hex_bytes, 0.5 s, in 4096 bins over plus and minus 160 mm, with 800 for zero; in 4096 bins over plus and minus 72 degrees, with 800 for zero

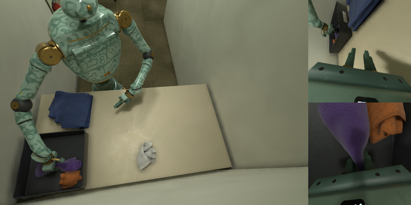R -529 1151 36, 3 96 -29, 12 -30 -95, 23. L -176 1074 453, -69 52 -51, 29 84 46, 25. Base. Camera 1186, 9 90 42, 100 -10 0

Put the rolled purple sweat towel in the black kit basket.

7F77D08347EB800807D24800800800800800800C68800800800
